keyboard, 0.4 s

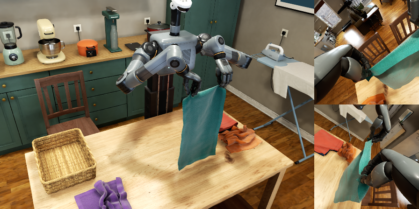R 191 638 1164, 1 100 1, 96 -1 30, 1, tips 17 35 125, 24 52 125, 6 53 126, -13 48 121. L 365 638 1258, 0 100 -1, -46 1 89, 0, tips 17 -44 122, 25 -58 122, 6 -53 127, -13 -51 121. Base. Camera 1915, 2 53 85, 100 -3 0

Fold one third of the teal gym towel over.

R> x1
